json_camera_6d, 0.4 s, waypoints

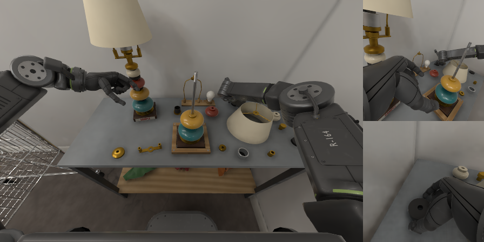R 323 -111 722, 9 18 98, 99 12 -12, 39, tips 12 4 105, 13 74 106, 5 37 63, -8 34 55, -18 33 50. L -163 -83 381, 75 61 27, -40 73 -55, 39, tips 13 -4 105, 12 -74 105, 6 -36 62, -8 -34 55, -18 -33 50. Base. Head 0 48. Camera 477, 0 -67 -74
{"right": {"position": [0.323, -0.111, 0.722], "rotation": [0.141, -0.975, 0.169, 0.985, 0.122, -0.118], "gripper": 0.039, "thumb": [0.012, 0.004, 0.105], "index": [0.013, 0.074, 0.106], "middle": [0.005, 0.037, 0.063], "ring": [-0.008, 0.034, 0.055], "little": [-0.018, 0.033, 0.050]}, "left": {"position": [-0.163, -0.083, 0.381], "rotation": [0.530, -0.299, -0.793, -0.403, 0.735, -0.546], "gripper": 0.039, "thumb": [0.013, -0.004, 0.105], "index": [0.012, -0.074, 0.105], "middle": [0.006, -0.036, 0.062], "ring": [-0.008, -0.034, 0.055], "little": [-0.018, -0.033, 0.050]}, "base": [0.000, 0.000, 0.000], "head": [0.001, 0.836]}

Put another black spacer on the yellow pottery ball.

{"right": {"position": [0.322, -0.109, 0.725], "rotation": [0.136, -0.977, 0.163, 0.987, 0.118, -0.112], "gripper": 0.034, "thumb": [0.013, 0.008, 0.105], "index": [0.013, 0.070, 0.106], "middle": [0.005, 0.037, 0.063], "ring": [-0.008, 0.034, 0.055], "little": [-0.018, 0.033, 0.050]}, "left": {"position": [-0.163, -0.083, 0.381], "rotation": [0.531, -0.298, -0.793, -0.403, 0.734, -0.546], "gripper": 0.039, "thumb": [0.013, -0.003, 0.105], "index": [0.012, -0.074, 0.105], "middle": [0.006, -0.037, 0.061], "ring": [-0.008, -0.034, 0.055], "little": [-0.018, -0.033, 0.050]}, "base": [0.000, 0.001, 0.000], "head": [0.001, 0.836]}
